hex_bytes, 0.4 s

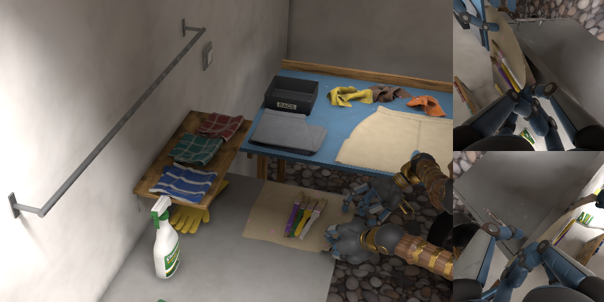R 417 1309 1410, -76 63 -18, -65 -72 22, 47, tips 0 -28 175, -26 0 109, -1 39 179, 16 0 140. L 314 1247 1229, -35 68 65, 74 63 -25, 0, tips 0 1 172, -27 0 110, 0 -13 180, 15 0 140. Base. Camera 2206, -1 59 81, 100 1 0

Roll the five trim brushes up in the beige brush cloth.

7F0841801800800800DBC80080080080080080082A7EA7FA800800800800800800800800800FFF800800800800800800800800800800800800800800800
